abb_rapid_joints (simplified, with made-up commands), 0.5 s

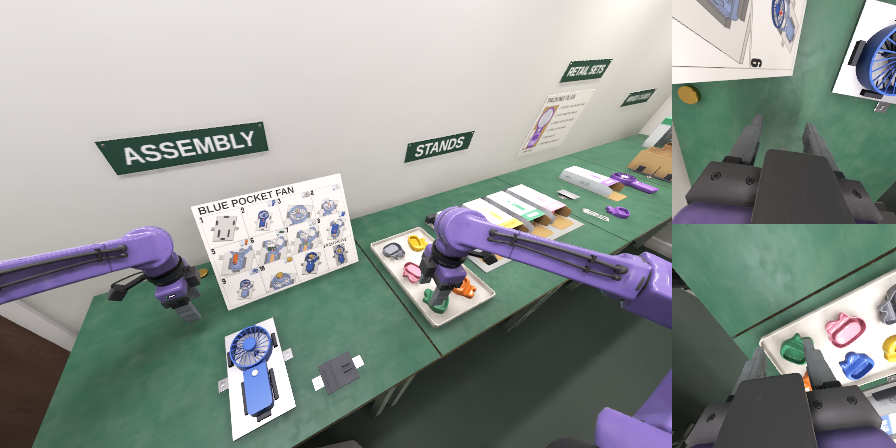R joints 125 74 56 122 -50 -103 -11, 420 -301 102, 0 0 -100, 100 -3 0, 53. L joints 139 49 29 107 -43 -76 -17, 486 296 77, -1 0 -100, -96 -27 1, 58. Torso joints 670. Base. Camera 134 -13 596, 76 -12 -64, -15 -99 0
T_ROB_R: MoveAbsJ [125.5,73.9,56.2,122.4,-49.6,-103.2,-10.6], v10, fine, tool0;
T_ROB_R: g_MoveTo 52.8;
T_ROB_L: MoveAbsJ [138.5,48.7,29.0,107.0,-43.1,-75.7,-17.4], v10, fine, tool0;
T_ROB_L: g_MoveTo 57.8;
Set_torso [670.3];
Set_base [0.0,0.0,0.0];

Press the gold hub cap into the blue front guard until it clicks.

T_ROB_R: MoveAbsJ [125.5,73.9,56.2,122.3,-49.5,-103.2,-10.6], v10, fine, tool0;
T_ROB_L: MoveAbsJ [114.7,33.8,40.1,63.1,-29.5,-84.1,-36.1], v400, fine, tool0;
